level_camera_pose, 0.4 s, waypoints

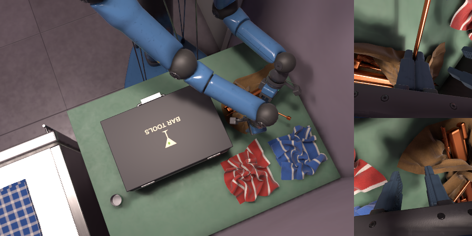R 280 1266 268, -5 100 8, -26 -9 96, 38. L 346 1280 346, -15 87 -46, -57 -46 -68, 5. Base. Camera 1339, 0 97 22, 100 0 0
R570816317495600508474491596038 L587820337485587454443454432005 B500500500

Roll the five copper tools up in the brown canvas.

R570818314486599498461497592038 L586820336485588454443454432001
